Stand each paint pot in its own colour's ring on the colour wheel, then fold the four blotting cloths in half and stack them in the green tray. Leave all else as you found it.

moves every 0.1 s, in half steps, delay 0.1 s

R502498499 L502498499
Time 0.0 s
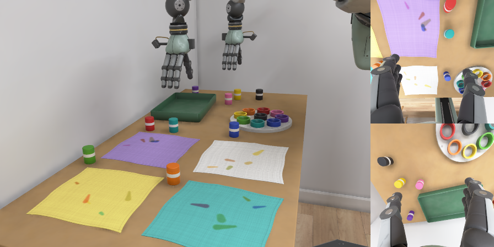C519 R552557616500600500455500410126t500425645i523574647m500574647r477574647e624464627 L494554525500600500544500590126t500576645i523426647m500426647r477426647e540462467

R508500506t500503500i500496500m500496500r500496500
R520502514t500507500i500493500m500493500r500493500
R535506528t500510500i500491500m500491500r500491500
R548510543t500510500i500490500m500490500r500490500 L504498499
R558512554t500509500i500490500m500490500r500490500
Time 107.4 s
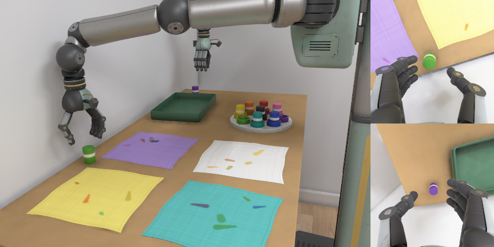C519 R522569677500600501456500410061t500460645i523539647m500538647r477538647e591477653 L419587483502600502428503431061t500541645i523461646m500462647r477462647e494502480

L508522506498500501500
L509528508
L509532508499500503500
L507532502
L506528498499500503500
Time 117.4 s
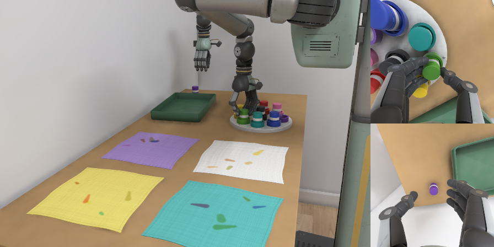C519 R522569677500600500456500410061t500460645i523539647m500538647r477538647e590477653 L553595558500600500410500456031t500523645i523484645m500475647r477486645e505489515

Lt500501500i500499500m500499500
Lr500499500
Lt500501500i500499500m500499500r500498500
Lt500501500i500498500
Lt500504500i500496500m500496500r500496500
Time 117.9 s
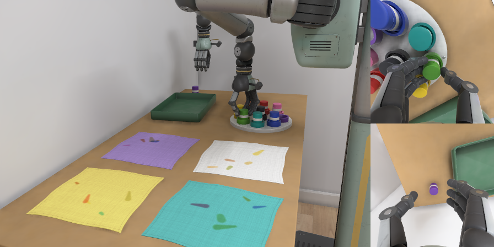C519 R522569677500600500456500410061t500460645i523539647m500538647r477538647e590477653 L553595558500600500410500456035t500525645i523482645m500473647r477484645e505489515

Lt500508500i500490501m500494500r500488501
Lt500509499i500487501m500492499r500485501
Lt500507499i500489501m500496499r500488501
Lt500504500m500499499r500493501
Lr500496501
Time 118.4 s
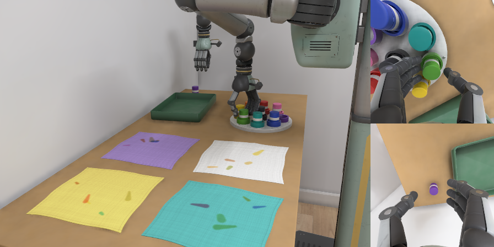C519 R522569677500600500456500410061t500460645i523539647m500538647r477538647e590477653 L553595558500600500410500456050t500534645i523468646m500467646r477469646e505489515

hold
hold
R497500499 L501484497
R494502500 L501466497
R489504504 L499446496
R485508505 L495432491500502500500
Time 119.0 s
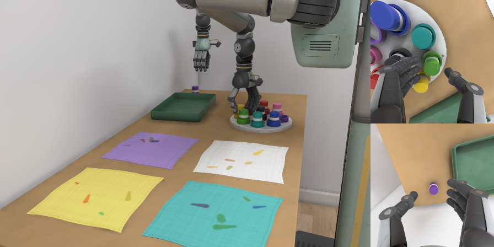C519 R521570678500600500456500410061t500460645i523539647m500538647r477538647e588478652 L553588558500600500410500456051t500535645i523468646m500467646r477467647e505484513

R481510506 L482430472500512500500
R479510507 L465440453500522500500
R477512508 L450462434500530500500e478466410
R477514508 L443484424498534501500e476482403
R480514509 L440494421498536501500e480490397
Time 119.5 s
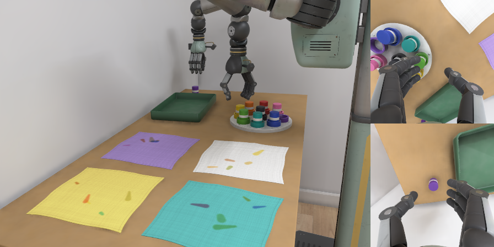C519 R514574681500600500456500410061t500460645i523539647m500538647r477538647e579483647 L542576545500600500403500476051t500535645i523468646m500467646r477467647e500474493

R482516510 L440496421500538500500e486494389
R485520507 L442496420500538500500
R487522504 L442496420498538501500
R490524501 L442494420498538501500
R494526502500500500500 L443494424500536500500
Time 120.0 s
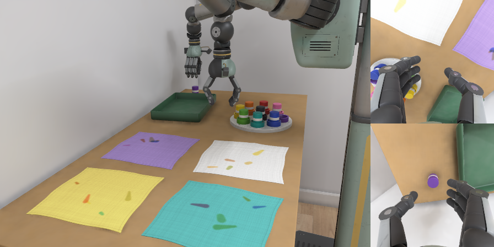C519 R510580684500600500456500410061t500460645i523539647m500538647r477538647e571491641 L526575524500600500401500511051t500535645i523468646m500467646r477467647e499474462

R498524501 L447496429500534500500e520506403
R501522497 L453496436498532501500
R506516498 L465496453498524501500
R506512498 L477498470499516503500
L489498487
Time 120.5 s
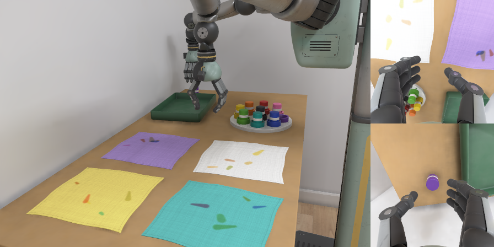C519 R509585684500600500456500410061t500460645i523539647m500538647r477538647e569496639 L514574509500600500406500535051t500535645i523468646m500467646r477467647e504476442

L499498496
R504498499 L502498499500500500500
hold
hold
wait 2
R506498498 L503498501
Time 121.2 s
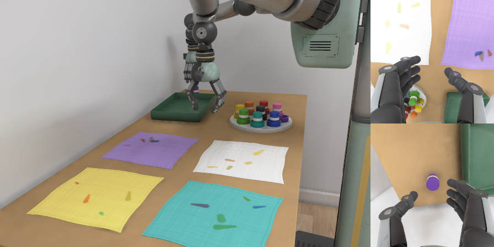C519 R509586684500600500456500410061t500460645i523539647m500538647r477538647e569496639 L514574509500600500407500536051t500535645i523468646m500467646r477467647e504476441

R508498497
hold
hold
hold
R506508498
R506518498
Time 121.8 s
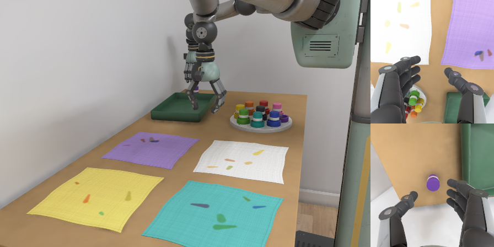C519 R509586684500600500456500410061t500460645i523539647m500538647r477538647e570496640 L514574509500600500407500536051t500535645i523468646m500467646r477467647e504476441

R506528498
R506532498
R505534496
R505532496
R503528497
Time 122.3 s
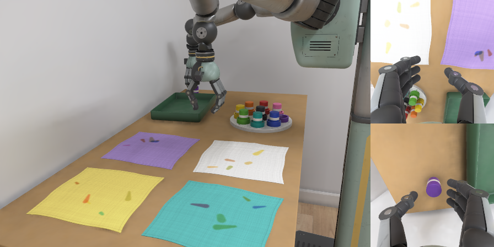C519 R509594684500600500456500410061t500460645i523539647m500538647r477538647e569502639 L514574509500600500407500536051t500535645i523468646m500467646r477467647e504476441

R503520497
R503510497
hold
hold
hold
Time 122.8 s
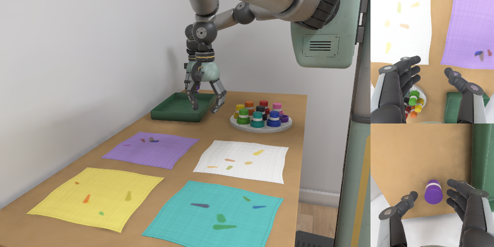C519 R509598684500600500456500410061t500460645i523539647m500538647r477538647e568505637 L514574509500600500407500536051t500535645i523468646m500467646r477467647e504476441

Rt500504500i500496500m500496500r500497500
Rt500507500i500493500m500493500r500493500
Rt500510500i500490500m500490500r500490500
Rt500511500i500489500m500489500r500489500
Rt500512500i500488500m500488500r500488500
Rt500502500i500499500m500499500r500499500
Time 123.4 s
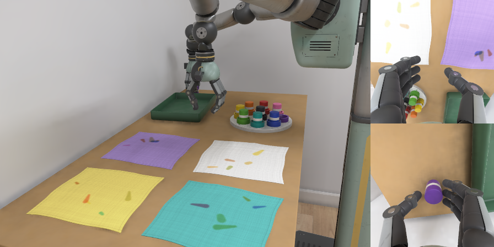C519 R509598684500600500456500410037t500471645i523526647m500526647r477526647e568505638 L514574509500600500407500536051t500535645i523468646m500467646r477467647e504476441

Rt500505498i500499499m500498499r500499499
Rt500508497i500498499m500496498r500498499
Rt500515496i500492498m500491498r500492498
Rt500512497
Rm500490498
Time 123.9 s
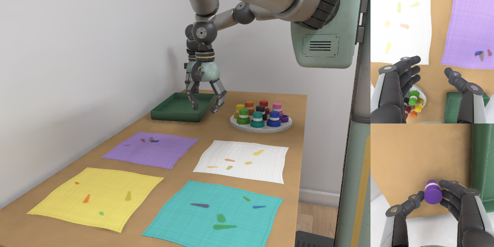C519 R509598684500600500456500410031t500478644i523520645m500526647r477520645e568505638 L514574509500600500407500536051t500535645i523468646m500467646r477467647e504476441

Ri500497500m500487497r500497500
hold
Ri500497500m500486497r500498500
Rt500509498
hold
hold
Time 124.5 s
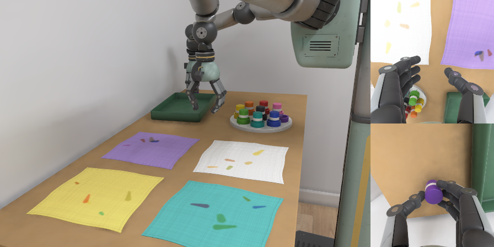C519 R509598684500600500456500410030t500478644i523517645m500526647r477516645e568505638 L514574509500600500407500536051t500535645i523468646m500467646r477467647e504476441

Rt500511497m500486496r500499500
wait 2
R505492496
R505484496
R506474498
R506466498
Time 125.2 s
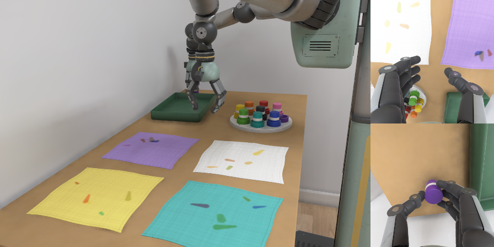C519 R509596684500600500456500410030t500478644i523517645m500526647r477515645e569502639 L514574509500600500407500536051t500535645i523468646m500467646r477467647e504476441

R504456499
R505450496
R508442493
R516440486
R528448471500494500500
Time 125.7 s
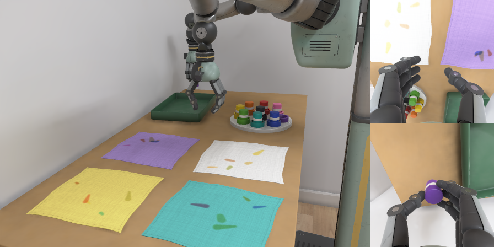C519 R510582683500600500456500410030t500478644i523517645m500526647r477515645e573492642 L514574509500600500407500536051t500535645i523468646m500467646r477467647e504476441

R540460457500488500500
R548476448498476501500e562454540
R549490444497466499500e557466531
R548498442499462498500
R547498440500462500500
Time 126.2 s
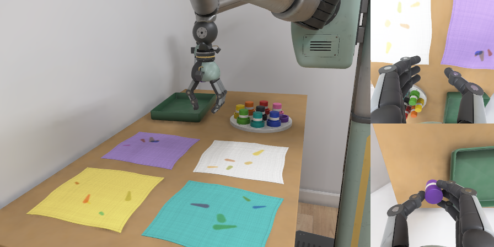C519 R522577670500600500478500402030t500478644i523517645m500526647r477515645e591480654 L514574509500600500407500536051t500535645i523468646m500467646r477467647e504476441

R550500441498462501500
R549498444497462499500
R549498444499462498500
R548496442500462500500
R548496442498464501500e530488509
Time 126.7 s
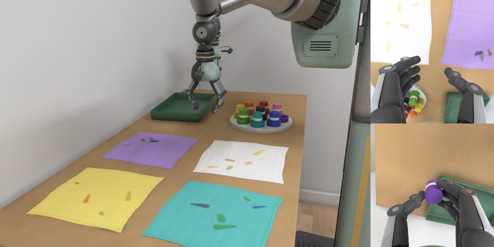C519 R534577654500600501514501401030t500478644i523517645m500526647r477515645e603477659 L514574509500600500407500536051t500535645i523468646m500467646r477467647e504476441

R549498444497462499500e525490506
R549498444500462500500e523492505
R549500444500462500500e523494505
R549498444500462500500
R550498443499462498500
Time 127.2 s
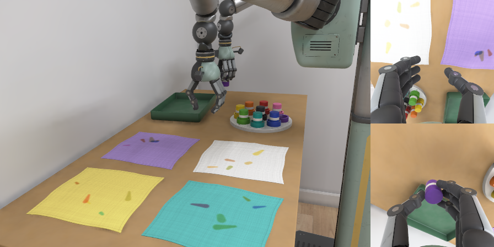C519 R547577639500600501548501412030t500478644i523517645m500526647r477515645e611475661 L514574509500600500407500536051t500535645i523468646m500467646r477467647e504476441

R547496444497464499500
R548498442497462499500
R549498444500462500500t500510497i500497499m500485496
R549498444500462500500e504492499
R547498446500464500500e501490497
